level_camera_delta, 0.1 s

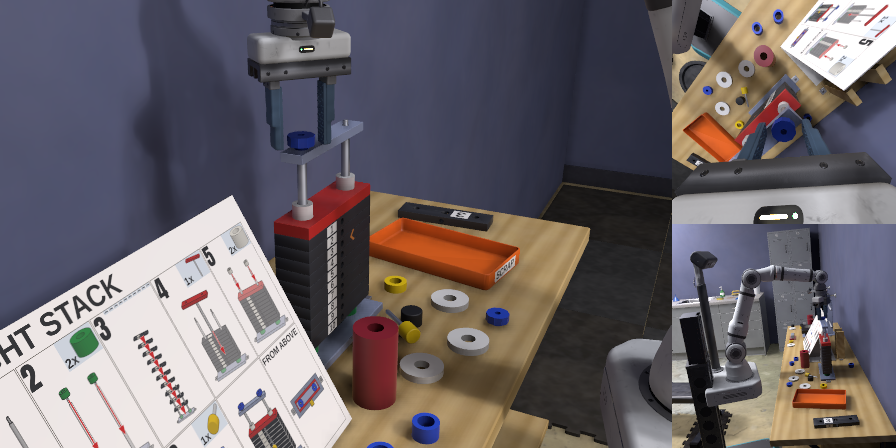R -43 245 856, 0 100 0, -92 0 -40, 50. Camera 1378, 0 39 92, 100 0 0

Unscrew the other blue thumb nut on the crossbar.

R500500501500500500460
